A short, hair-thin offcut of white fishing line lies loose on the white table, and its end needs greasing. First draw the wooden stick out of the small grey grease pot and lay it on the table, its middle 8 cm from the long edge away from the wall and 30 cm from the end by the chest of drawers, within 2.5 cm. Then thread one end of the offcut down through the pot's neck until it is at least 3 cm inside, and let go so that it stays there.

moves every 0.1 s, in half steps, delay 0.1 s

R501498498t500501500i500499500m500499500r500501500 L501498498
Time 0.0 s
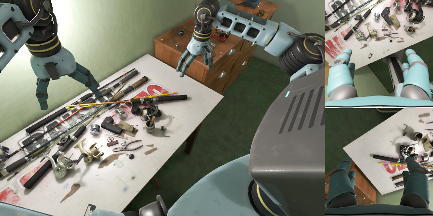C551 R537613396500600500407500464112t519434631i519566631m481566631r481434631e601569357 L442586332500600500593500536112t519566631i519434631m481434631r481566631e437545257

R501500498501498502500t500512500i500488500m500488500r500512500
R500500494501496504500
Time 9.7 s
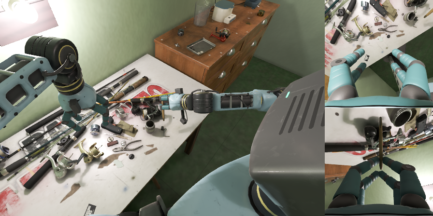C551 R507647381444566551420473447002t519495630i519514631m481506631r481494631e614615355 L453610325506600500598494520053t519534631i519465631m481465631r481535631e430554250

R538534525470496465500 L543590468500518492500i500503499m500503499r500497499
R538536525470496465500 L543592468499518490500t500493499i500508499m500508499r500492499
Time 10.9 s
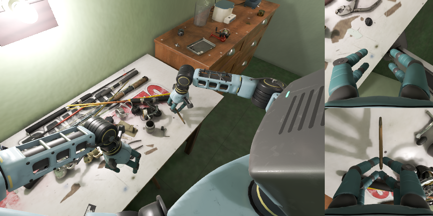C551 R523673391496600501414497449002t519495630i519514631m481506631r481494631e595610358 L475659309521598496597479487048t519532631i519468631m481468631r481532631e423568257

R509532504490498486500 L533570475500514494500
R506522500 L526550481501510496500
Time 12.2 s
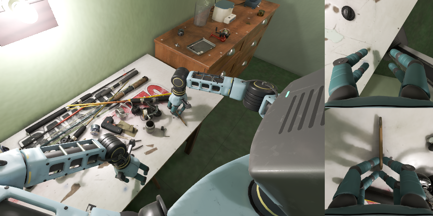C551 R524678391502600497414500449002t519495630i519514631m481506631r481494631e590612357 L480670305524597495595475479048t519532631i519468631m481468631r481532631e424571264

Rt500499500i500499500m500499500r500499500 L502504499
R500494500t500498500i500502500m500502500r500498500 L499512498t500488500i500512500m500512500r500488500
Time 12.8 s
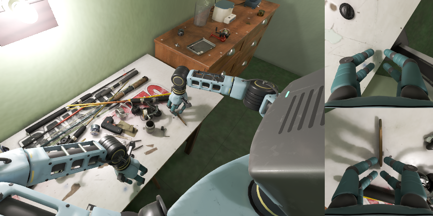C551 R524675391502600497414500449020t519485631i519522631m481514631r481486631e591611358 L479674305524597495595475479012t519515629i519487629m481487629r481513629e424572267

R516422512i500497500 L499524498t500501501i500498502m500498502r500502502
R524404520i500495500 L501518498t500496499i500506498m500506498r500494498
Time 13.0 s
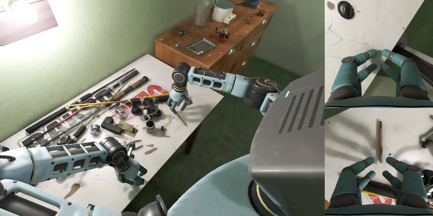C551 R525669392502600497414500449024t519482631i519522631m481517631r481483631e592608358 L479676305524597495595475479005t519512629i519491628m481491628r481509628e424573268

R528390526m500501500r500499500 L501514498t500504502i500494503m500494503r500506503
R533384529e513442511 L502508499t500498500i500504499m500504499r500496499
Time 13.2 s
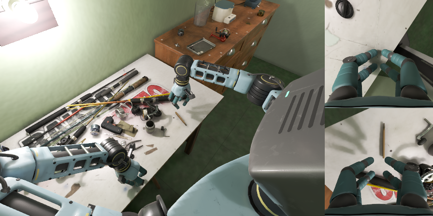C551 R527660395502600497414500449021t519482631i519519631m481518631r481483631e594605359 L479678305524597495595475479006t519512629i519490629m481490629r481510629e424573269

R533384529 L502506499t500503502i500495503m500495503r500505503
R533384529 Li500496502m500496502r500504502
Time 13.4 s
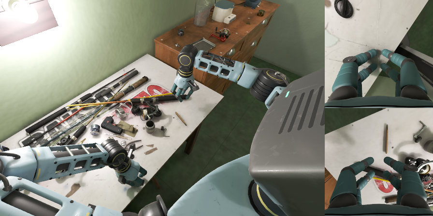C551 R530650397502600497414500449020t519482631i519518631m481518631r481482631e595599360 L479678305524597495595475479007t519513630i519490629m481490629r481510629e424574269

R532386527
R530394525
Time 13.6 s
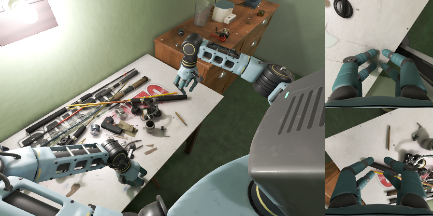C551 R533640400502600497414500449020t519482631i519518631m481518631r481482631e596595361 L479678305524597495595475479012t519515631i519486631m481486631r481514631e424574270

R527410522 Lr500501500
R519434516
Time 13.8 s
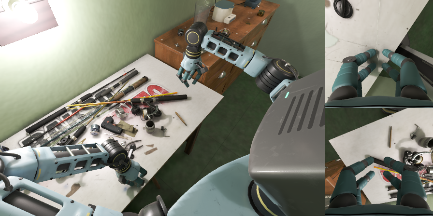C551 R535631402501600497414500449020t519482631i519518631m481518631r481482631e596591361 L479678305524597495595476479013t519515631i519486631m481486631r481515631e424574270

R513456509 Li500498500m500498500
hold
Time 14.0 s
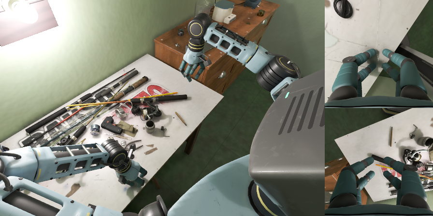C551 R536627403502600497414500449020t519482631i519518631m481518631r481482631e595589361 L479678305524597495595476479013t519515631i519486631m481486631r481515631e424574270

R504490501
hold
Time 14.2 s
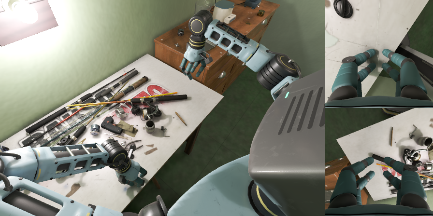C551 R536626403502600497414500449020t519482631i519518631m481518631r481482631e595589360 L479678305524597495595476479014t519515631i519485631m481485631r481515631e424574270

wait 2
Lt500495500i500504500m500504500r500495500
hold
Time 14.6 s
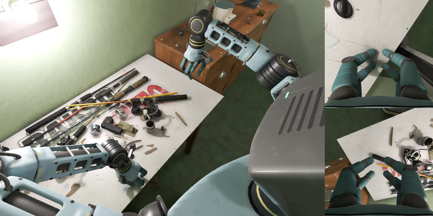C551 R537626403502600497414500449020t519482631i519518631m481518631r481482631e595589360 L479678305524597495595476479014t519515631i519485631m481485631r481515631e424574270

Lt500494500i500504500m500504500r500495500
Lt500494500i500504500m500504500r500495500
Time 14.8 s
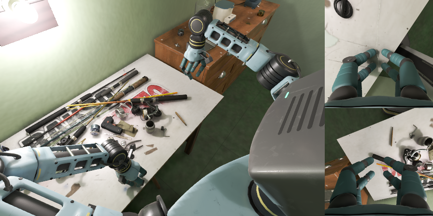C551 R536626403502600497414500449020t519482631i519518631m481518631r481482631e595589360 L479678305524597495595475479007t519511631i519488631m481488631r481511631e424574270

Lt500494500i500504500m500504500r500495500
Li500504500m500504500r500495500
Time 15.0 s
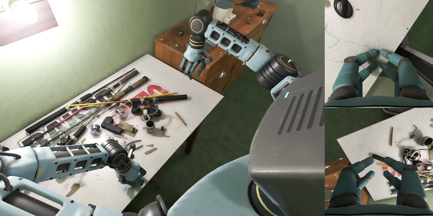C551 R536626403502600497414500449020t519482631i519518631m481518631r481482631e595589360 L479678305524597495595475479002t519508631i519490631m481490631r481509631e424574270

L499498498i500504500m500504500r500496500
L499496498i500505500m500504500
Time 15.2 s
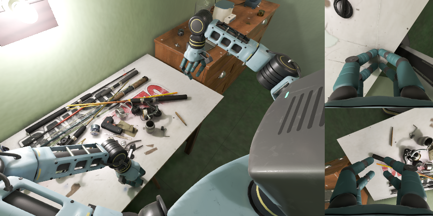C551 R536626403502600497414500449020t519482631i519518631m481518631r481482631e595589360 L479678305524597495595475479000t519505632i519491631m481492631r481506631e424574269

L502486499t500493497i500508497m500508497r500491496
L502472501496500501500t500485492i500520489m500519489r500480488
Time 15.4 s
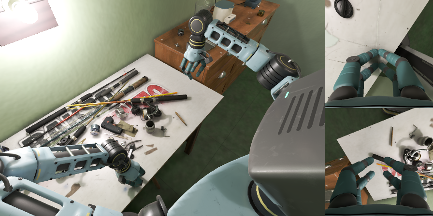C551 R536626403502600497414500449020t519482631i519518631m481518631r481482631e595589360 L479678305524597495595475479000t519506632i519492632m481492631r481506632e424574269

L502450508492500502500t500478487i500530480m500529480r500469479
L502428516486500504500t500477485i500532477m500532477r500468476
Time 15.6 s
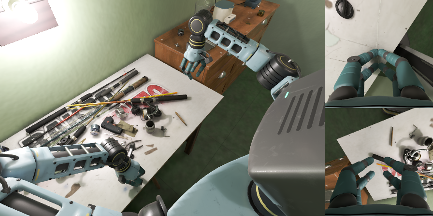C551 R536626403502600497414500449020t519482631i519518631m481518631r481482631e595589360 L479675306524597494595476480000t519504631i519493631m481494631r481504631e424572268

L504406524480500503500m500531478r500468477
L506388529474500503500t500478486
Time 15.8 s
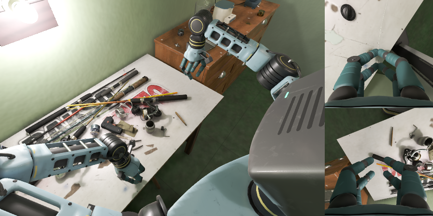C551 R536626403502600497414500449020t519482631i519518631m481518631r481482631e595589360 L479669307523597490595476481000t519503630i519493631m481494630r481504631e425569268

L507376533472500503500
L507372535469500502500
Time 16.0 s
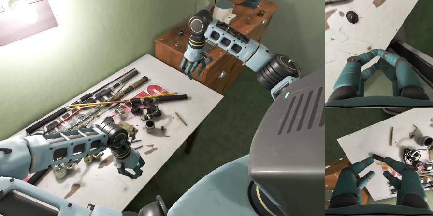C551 R536626403502600497414500449020t519482631i519518631m481518631r481482631e595589360 L479659310522596483595475483000t519503630i519493631m481494630r481504631e427565269

L509378533471500501500
L508390529473500501500
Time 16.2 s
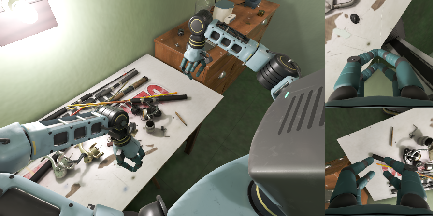C551 R537626403502600497414500449020t519482631i519518631m481518631r481482631e595589360 L480648313521594475596475485000t519503630i519493631m481494630r481504631e430561271

L506412523478500502500
L504438515484500502500
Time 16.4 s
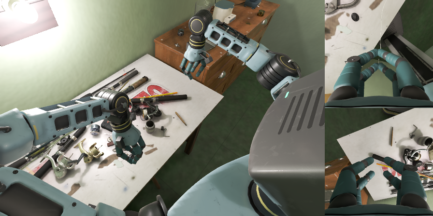C551 R537626403502600497414500449020t519482631i519518631m481518631r481482631e595589360 L480639315520592468596474487000t519503630i519493631m481494630r481504631e432558273

L504464507490500501500
L502482501
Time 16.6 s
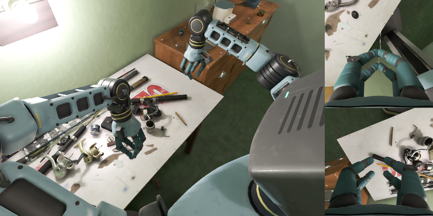C551 R537626404502600497414500449020t519482631i519518631m481518631r481482631e595589360 L481634316520591464596474488000t519503630i519493631m481494630r481504631e434557274

hold
hold
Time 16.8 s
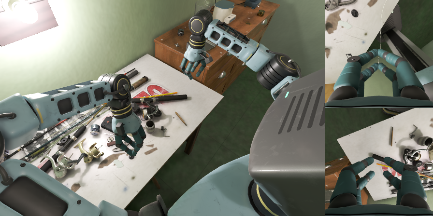C551 R537626403502600497414500449020t519482631i519518631m481518631r481482631e595589360 L481633317520591462596474488000t519503630i519493631m481494630r481504631e434557274

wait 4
L499502498
hold
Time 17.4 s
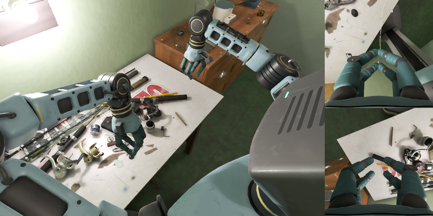C551 R537626403502600497414500449020t519482631i519518631m481518631r481482631e595589360 L481632317520590462596474488000t519503630i519493631m481494630r481504631e434557275

hold
hold
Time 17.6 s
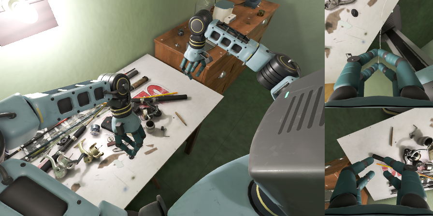C551 R537626403502600497414500449020t519482631i519518631m481518631r481482631e595589360 L480633317520590462596474488000t519503630i519493631m481494630r481504631e434557275

L501498498499498498500
L503498497499494496500
L506500498495486491500
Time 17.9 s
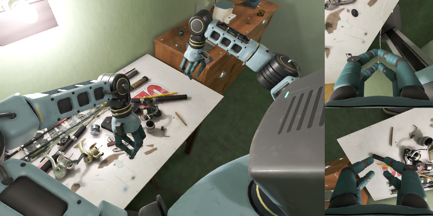C551 R537626403502600497414500449020t519482631i519518631m481518631r481482631e595589360 L481633317521590462596474489000t519503630i519493631m481494630r481504631e434557274

L506500498494478485500
L508502498493470481500
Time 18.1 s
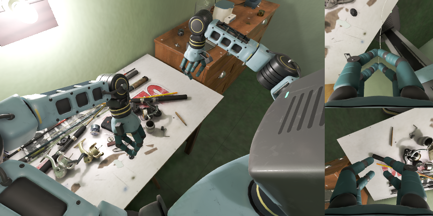C551 R537626403502600497414500449020t519482631i519518631m481518631r481482631e595589360 L481633317525589462595471494000t519503630i519493631m481494630r481504631e433559274

L508500498492466477500e471532479
L510500497489464476500
